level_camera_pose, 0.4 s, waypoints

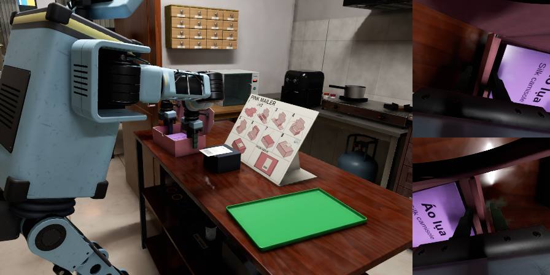R -55 435 1230, 3 100 4, 55 1 -83, 36. L -189 441 1425, 4 100 3, 56 0 -83, 38. Base. Camera 481, 1 31 95, 100 -2 0
R486609557503600504555501417036 L453610606504600503556500417038 B500500500

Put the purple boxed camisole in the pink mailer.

R487605556503600504556502417037 L452606607505600503556500417038
